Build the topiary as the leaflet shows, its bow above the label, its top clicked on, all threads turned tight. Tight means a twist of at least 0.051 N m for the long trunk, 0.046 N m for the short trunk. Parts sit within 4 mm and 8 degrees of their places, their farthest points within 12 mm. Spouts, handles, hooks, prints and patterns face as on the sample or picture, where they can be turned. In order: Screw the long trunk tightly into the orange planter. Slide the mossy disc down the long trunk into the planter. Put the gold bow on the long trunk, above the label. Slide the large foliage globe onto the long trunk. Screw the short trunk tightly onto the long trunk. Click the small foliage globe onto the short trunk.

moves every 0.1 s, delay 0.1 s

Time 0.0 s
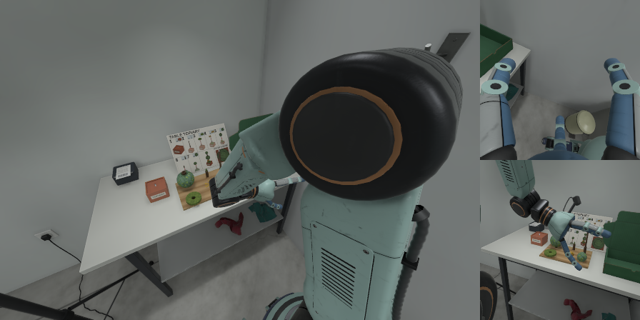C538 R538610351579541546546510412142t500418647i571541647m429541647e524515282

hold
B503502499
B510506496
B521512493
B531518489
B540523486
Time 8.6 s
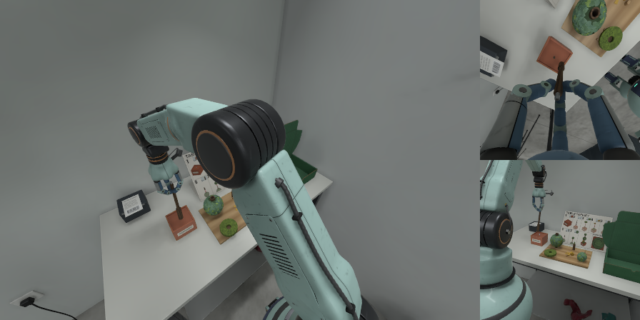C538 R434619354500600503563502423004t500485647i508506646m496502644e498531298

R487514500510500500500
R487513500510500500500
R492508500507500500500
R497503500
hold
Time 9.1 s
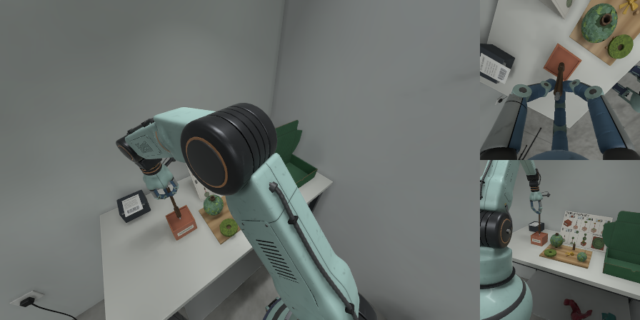C538 R429624355500599516563512424004t500485647i509506646m496502644e495532296

R500500500
hold
R500502500
R501506500499500500500i496491496m502496498
R501509500
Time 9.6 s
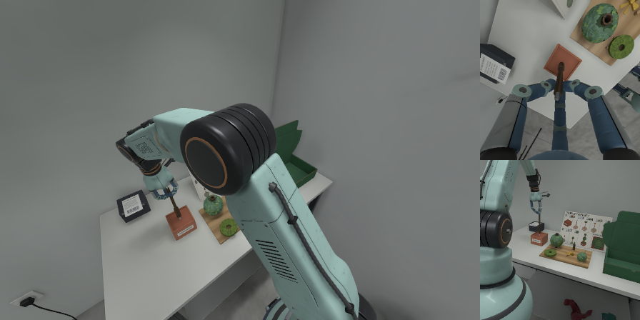C538 R429624354500599516563512424004t500485647i509506646m496502644e495532296

R500510500499500500500
R499507500
hold
Rt500512494i495490496
Ri496491496
Rt500511494
Rt500506497i498495498m501498499
R500500501499500500500t500499500i499500500m500499500
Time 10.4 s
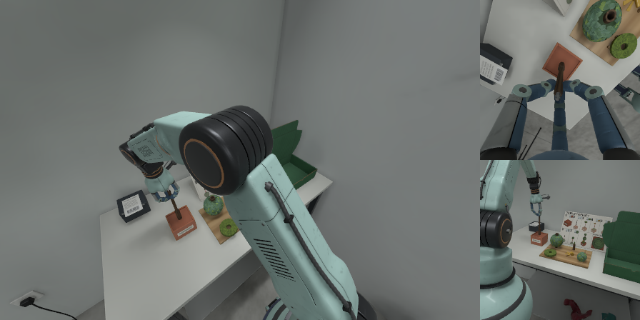C538 R429628354500599515563511423004t500486647i509506646m496502643e494533297

R500500502497500500500t500498500i502501500m498501500
R500500503495500500500t500496500i504502500m496502500
R501499504494500500500m496502500
R501499505494500500500
R500499504494500500500t500501500i502500500
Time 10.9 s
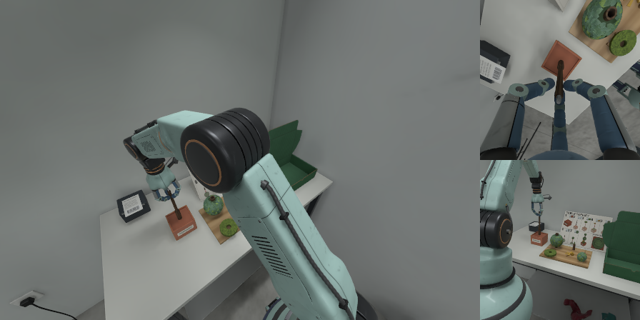C538 R429627355500600507563505423012t500481647i512508646m492504644e494534300

R500499503495501500500t500501500
R500500502497501500500
R500500501m501499499
hold
Rm502498498
hold
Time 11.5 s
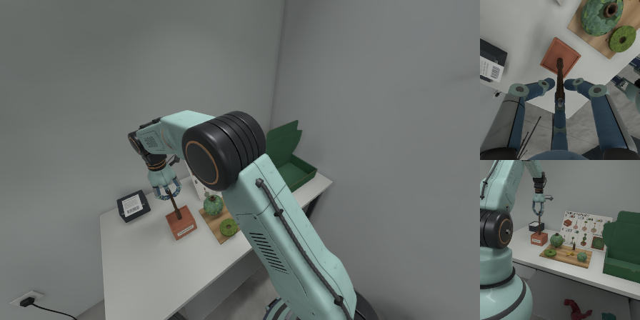C538 R430627356500600501563501422014t500482647i513508646m490506644e493537303

Rt500506500i497497501m497502502
R500500501500501500500i497497500m496502502
R500500501500504500500t500506499i496497500
R500500500500507500500t500506499m498501501
R500500499500520500500t500504500i499500500
R500500499500540500500t500504498i494497497m504498498
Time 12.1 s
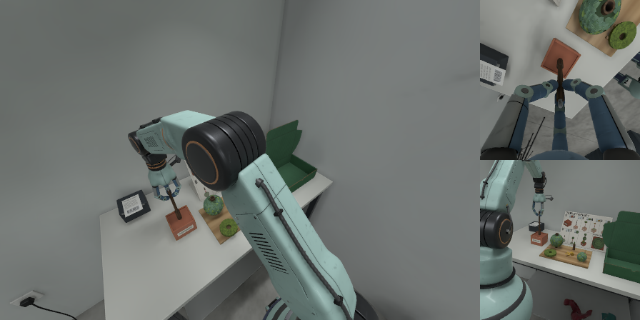C538 R430627357500600501555501416011t500488647i511507647m487507646e493537303

R500500500500554500500t500506496i490494494m509495496
R500500500500558500500t500509494i487493492m511494494
R500500499500559500500t500510494i486492491m510494494
R500500499500559500500t500511495i485492491m511494494
R500499500500559500500t500512494i483491490m512494493
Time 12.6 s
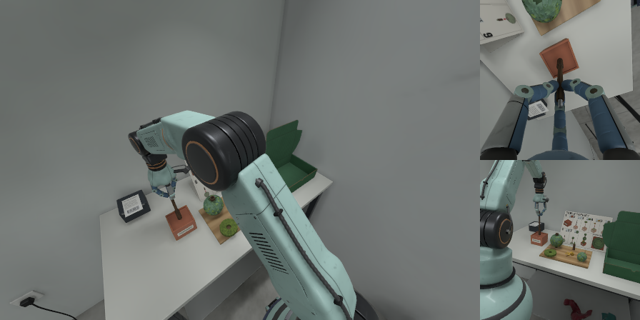C538 R430627357501600501458501409006t500489646i510505646m490505645e493537303

R500499500500559500500i484491490
R499499500500559500500
R499499500501559500500
R500500500501559500500
R500500499500559501500
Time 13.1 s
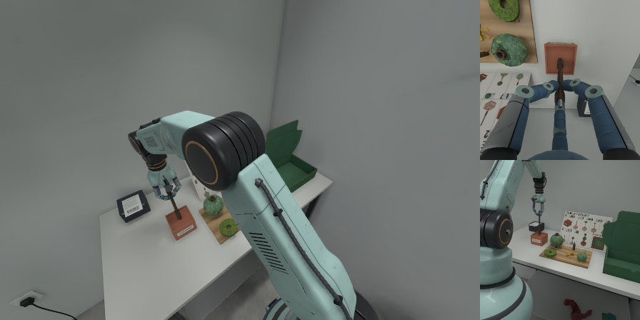C538 R430627357501600501400501498006t500489646i510505646m490505645e492537303

R500499500500559501500
R500499500500559500500
R500500500500559500500
R500500500500558500500
R500499500500559500500
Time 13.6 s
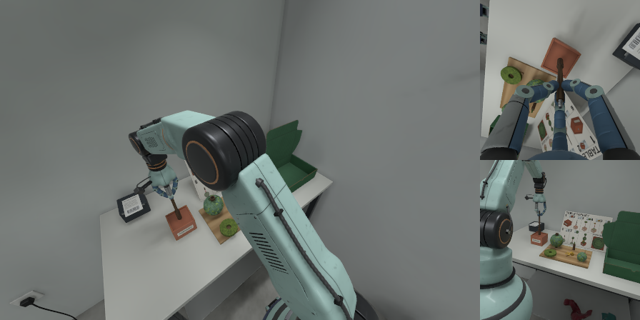C538 R430628357500600501453499588006t500490646i510506646m490506645e493537303

R500499500500560500500
R500500500500560500500
R500500500501559500500
R500499500501560500500
R500499500500559500500
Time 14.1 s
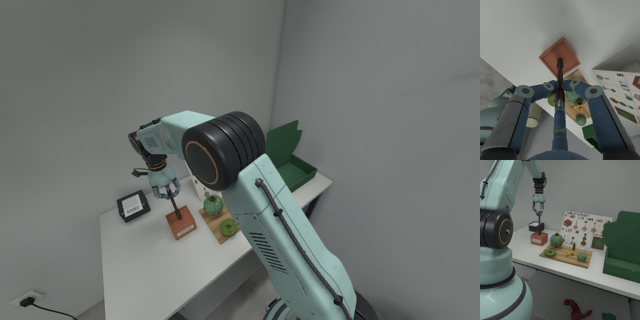C538 R430628357500600501559499581006t500490646i510506646m490506645e492537303

R500500500500559500500
R501500500500559500500
R501499500500560500500
R500499500500559500500
R500500500501546500500
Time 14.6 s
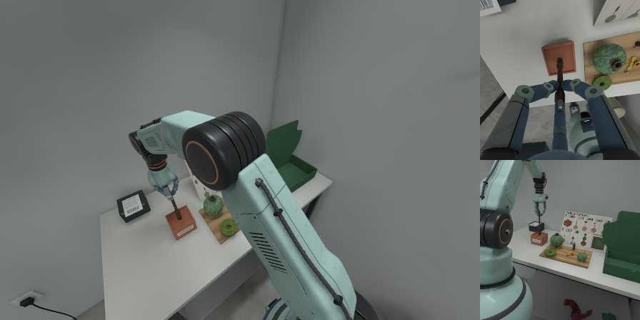C538 R430628357500600500598500482006t500490646i510505646m490506645e493537303

R500500500501524500500
R500499499500508500500
Rt501510495i486492492m510495495
Rt501508496i488494493m507497496
Rt501508496
Rt501508496
R500500500500499500500t500504498i494497497m504498498
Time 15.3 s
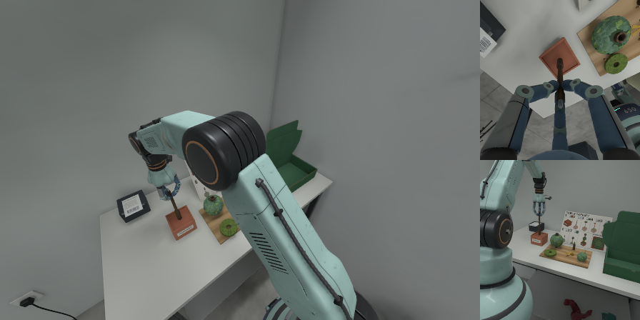C538 R430628357500600501588500452007t500489646i510506646m490506645e493537303

Rt500501500i500499500m501500500
R501499500500496500500t500498500i502501500m498501500
R500500500500493500500t500496500i503502500m496502500
R500500500500481500500
R500500500500462500500i502501500m498501500
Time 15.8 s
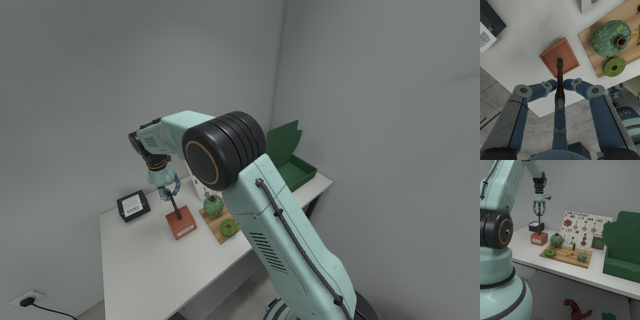C538 R429628357500600501592500460012t500486647i512507647m487507645e493537303

R500500500500449500500t500497500i502501500m500500501
R500500500500446500500m500500501
R500500500500445500500m499501501
R500500500500445500500
R500500500500445500500
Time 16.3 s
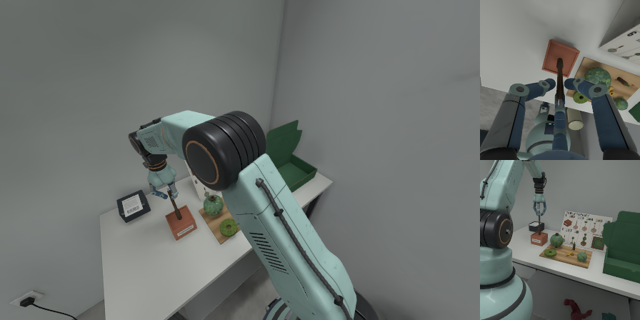C538 R430627357500600501585499552018t500483647i515508647m486508646e493537303

R500500500500444500500
R500500500500444499500
R500500500500445499500
R500500500499445500500
R500500500499444500500
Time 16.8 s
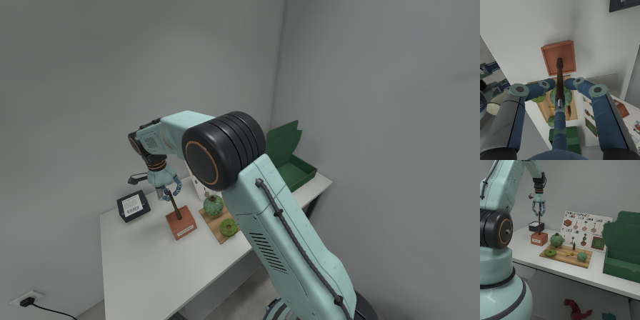C538 R430628357500600501498499600018t500483647i515508647m485509646e493537303

R500500500500445500500
R500500500500444500500
R500500500500444500500
R500500500500444500500
R500500500500445500500
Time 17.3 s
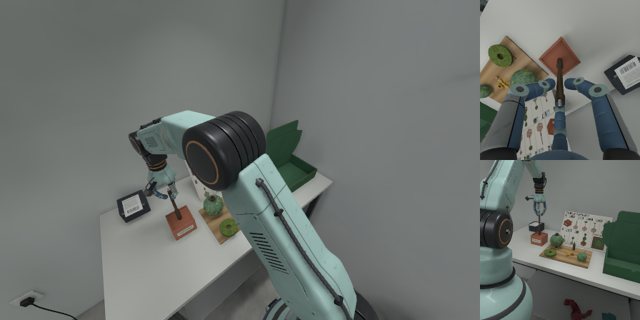C538 R430628357500600501412500548018t500483647i515508647m485509646e493537303

R500500500500445500500
R500500500500445499500
R500500500500445499500
R500500500500444500500
R500500500500444500500
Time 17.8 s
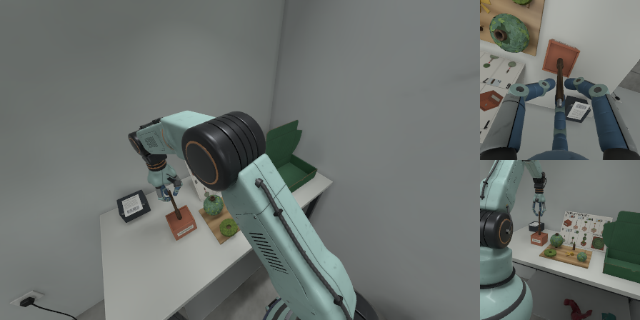C538 R430628357500600501414501449018t500483647i515508647m485509646e493537303

R500500500500444500500
R500500500500444500500
R500500500500445500500
R500500500500445500500
R500500500500444500500
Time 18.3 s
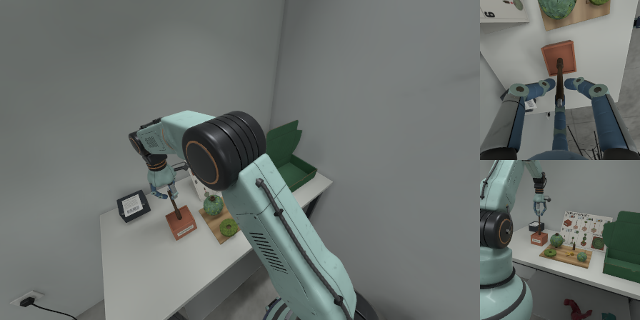C538 R430628357500600501511501401018t500483647i515508647m485509646e493537303

R500500500500444500500
R500500500500457500500
R500500500500479500500
hold
hold
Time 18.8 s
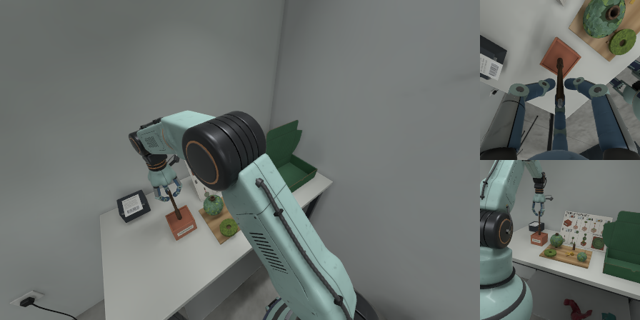C538 R430628357500600501566501425018t500483647i515508647m485509646e493537303

R500500500500502500500t500505500i496497500m503498500
R500500500500503500500
R500500500500505500500t500505500i495497500m503498500
R500500500500511500500t500505500i495498500m504498500
R500500500500530500500t500501500i499500500
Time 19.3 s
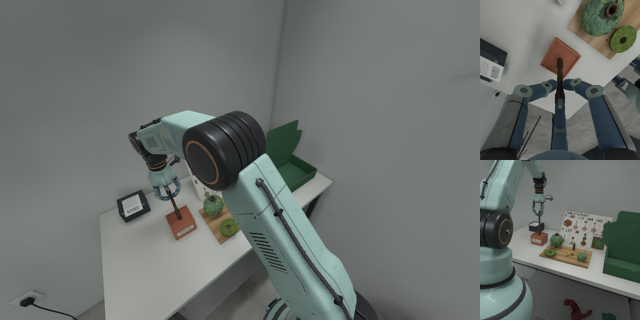C538 R430628357500600501561501421010t500487647i511506647m488507646e493537303

R500500500500549500500t500500499m504498500
R500500500500557500500t500504498i494497497m503498498
R500500500500559500500t500510496i487493493m508495495
R500500500500560500500t500514493i482490489m513492491
R500500500500559500500t500514493i481490489m515491490
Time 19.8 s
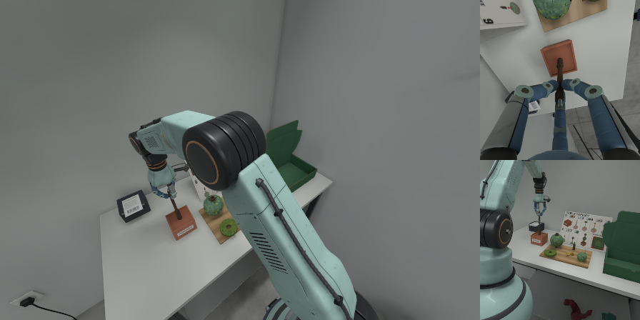C538 R430628357500600501472501404007t500489647i510505647m490506646e493537303

R500500500500559500500i482490489
R500500500500560500500
R500500500500560500500
R500500500500559500500
R500500500500559500500
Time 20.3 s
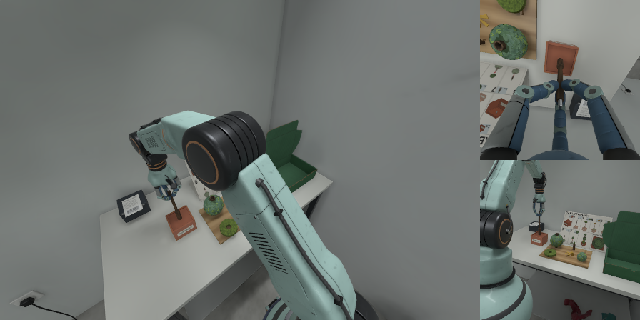C538 R430628357500600501401500483006t500489646i510505647m490506646e493537303

R500500500500559500500
R500500500500558500500
R500500500500558500500
R500500500500560500500
R500500500501559500500
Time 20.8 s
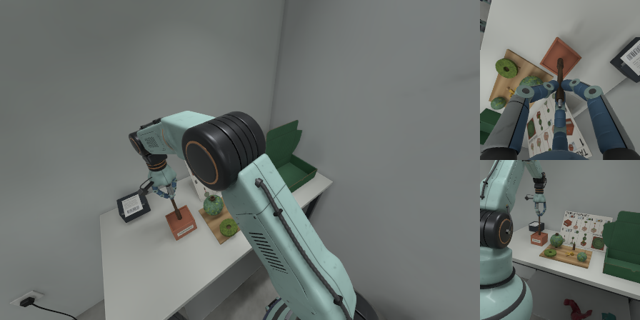C538 R430628357500600501441500581006t500489646i510505647m490506646e492537303

R500500500501559500500
R500500500500559500500
R500500500500560500500
R500500500500559500500
R500500500501559500500
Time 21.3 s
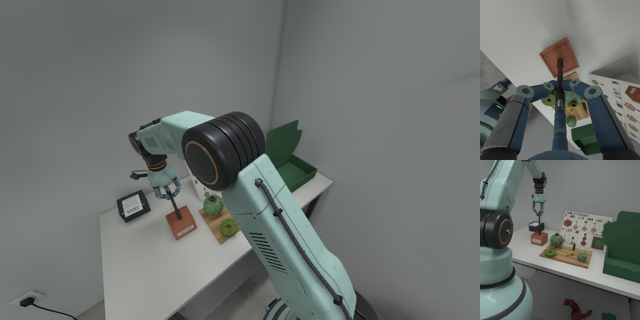C538 R430628356501600501547499589006t500490646i510505647m490506646e492537303

R500500500501559500500
R500500500500559500500
R500500500500559500500
R500500500500559500500
R500500500501556500500m514490491
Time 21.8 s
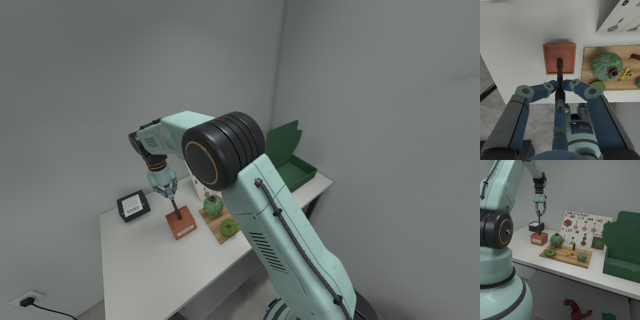C538 R430628357501600501600499498006t500490646i510505647m490506646e492537303

R500500500501539500500
R500500500500519500500
R500500500500507500500t500511495i485492491m512492493
Rt500509496i487493493m509493494
hold
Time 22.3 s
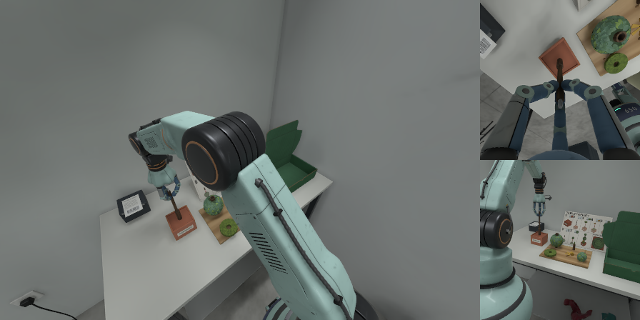C538 R430628357501600501587500451006t500489647i510505647m490506646e492537303

Rm510493494
Rt500507497i490494495m507495496
R500500500500499500500t500502499i497498499m503498499
R500500500500498500500t500499500i501501500m499501500
R500500500500495500500t500497500i503502500m497502500
R500500500500489500500t500495499i504502499m496502499
R500500500499472500500t500494499i505503499m495503500
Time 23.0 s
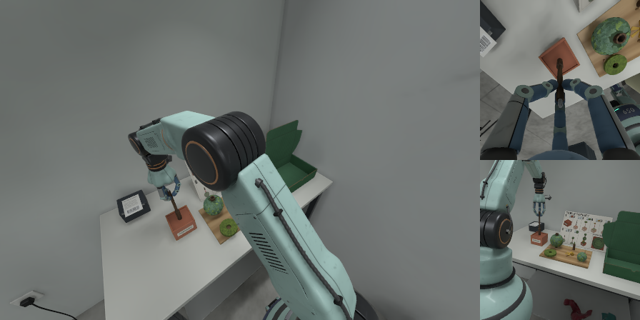C538 R430628357501600501589500454010t500487647i511506648m488507646e492537303

R500500500499454500500m498501500
R500500500500446500500t500498500i502501500
R500500500500445500500
R500500500500445500500
R500500500500444500500t500501500
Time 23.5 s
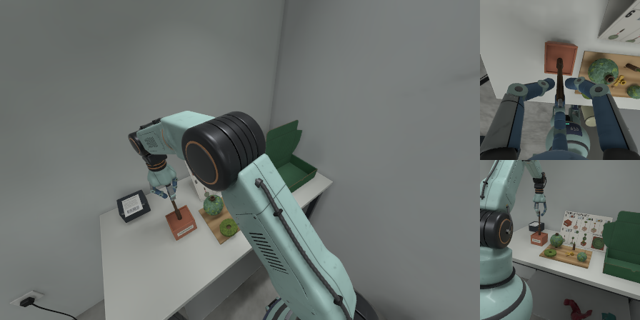C538 R430628357501600501595499532020t500482646i516509647m485509646e492537303

R500500500500444500500
R500500500499444500500
R500500500499444500500
R500500500500445500500
R500500500500444500500
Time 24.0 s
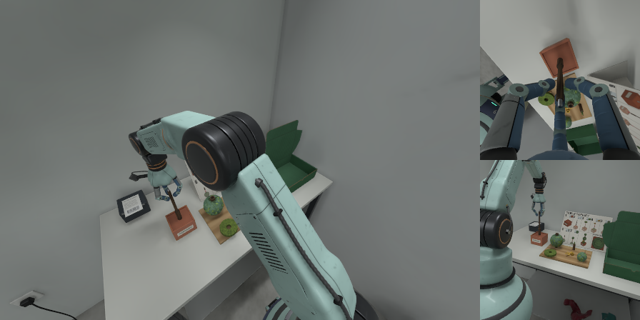C538 R430628357500600501520499598019t500483646i516509647m485508646e492537303

R500500500500444500500
R500500500500444500500
R500500500500444500500
R500500500500445500500
R500500500500445499500
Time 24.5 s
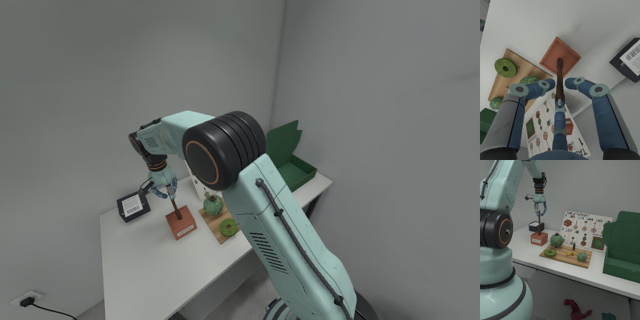C538 R430628357500600501425499566019t500483646i516509647m485508646e493537303

R500500500500444499500
R500500500500445500500
R500500500500445500500
R500500500500444500500
R500500500500444500500
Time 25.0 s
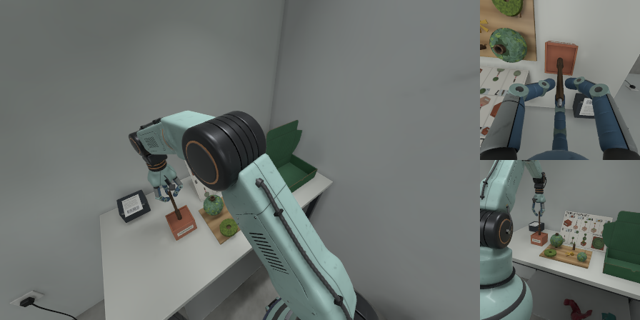C538 R430628357500600501405500469019t500483646i516509647m485508646e493537303

R500500500500445500500
R500500500500445499500
R500500500500445499500
R500500500500444500500
R500500500500444500500
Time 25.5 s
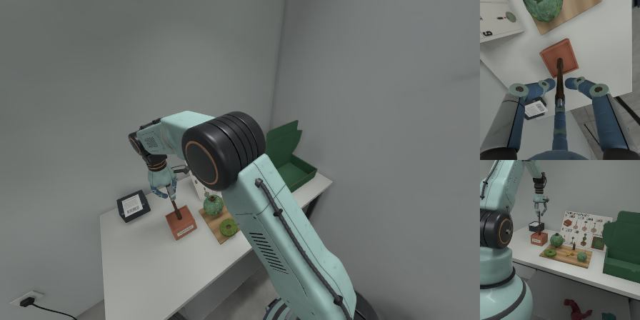C538 R430628357501600501480501402019t500483646i516509647m485508646e492537303

R500500500500444500500
R500500500500448500500
R500500500500467500500
hold
hold
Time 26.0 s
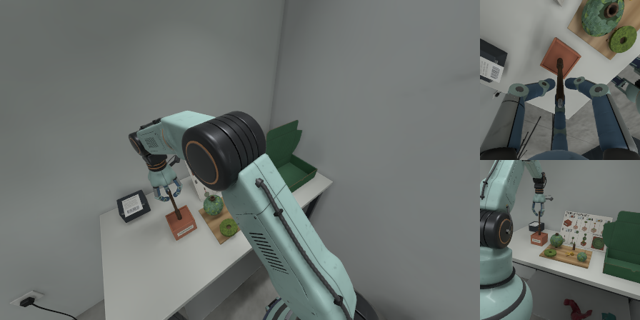C538 R430628357500600501566501425019t500483646i516509647m485508646e493537303

R500500500500500500500
hold
Rt500504501i495498500m503498501
R500500500500501500500
R500500500500503500500t500505500i495497500m504498500
R500500500500506500500t500506500i495497500m505497500
R500500500500511500500t500506500i495497500m505497500
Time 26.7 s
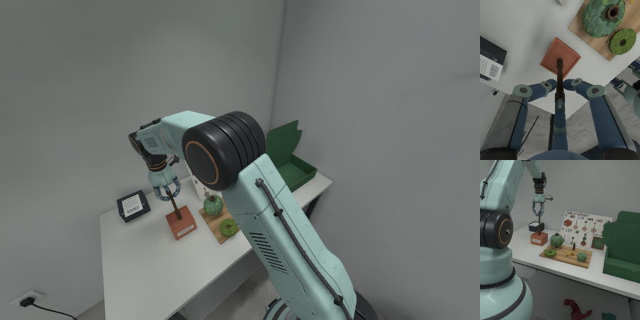C538 R430628357500600501564501423011t500487647i512507647m488507647e493537303

R500500500500529500500t500502499i498499499m501499499
R500501500500549500500t500509494i487493492m512493492
R500502500500557500500t500518488i477487482m522487483
R500502500500559500500t500523484i471484476m528484477
R500502500500559500500t500522486m527484479
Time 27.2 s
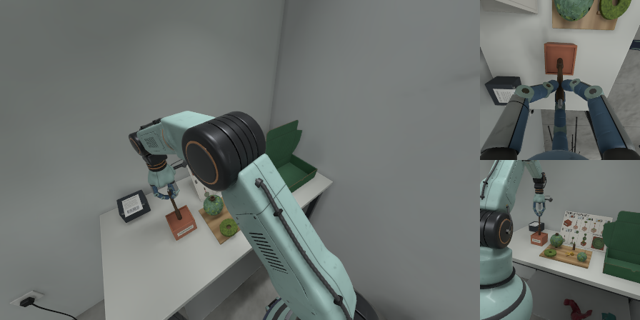C538 R430628357500600501505501400006t500489646i510505647m491506646e492537303

R500502500500560500500i473485478m526484479
R500503500500560500500
R500504500500559500500
R500504500500559500500
R500505500500560500500
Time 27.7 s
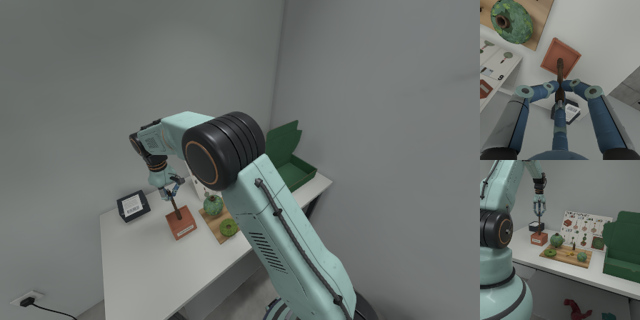C538 R429628357500600501413501451005t500490646i509505646m491506646e492537303

R500505500500560500500
R500505500500560500500
R500505500500559500500
R500505500499559500500
R500505500499559500500
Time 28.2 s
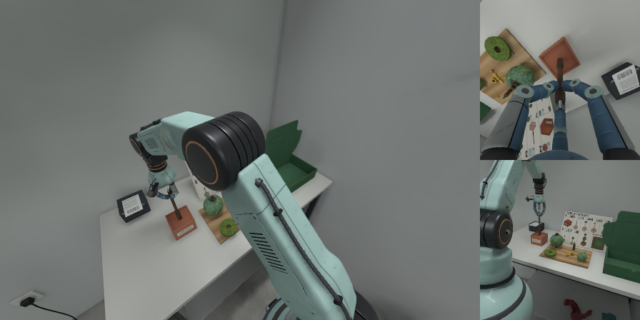C538 R429629357500600502418499557005t500490646i509505646m491506646e492537303

R500505500500559500500
R500505500500552500500
R500505500500545500500
R500505500500542500500
R500505500500541500500
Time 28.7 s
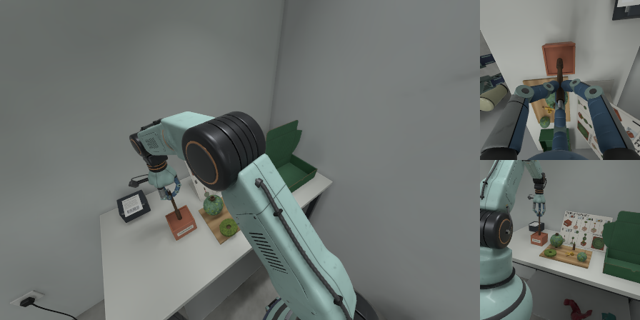C538 R429629357500600501513499599005t500490646i509505646m491506646e492537303

R500505500499541500500
R500505500499542499500
R500505500500542499500
R500505500500541500500
R500505500500541500500
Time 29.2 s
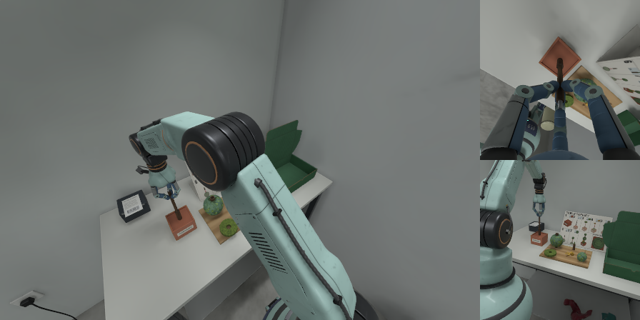C538 R429629357500600501579499561005t500490646i509505646m491506646e492537303

R500505500500541500500
R500505500500542500500
R500505500500542500500
R500505500499541500500
R500505500499539499500
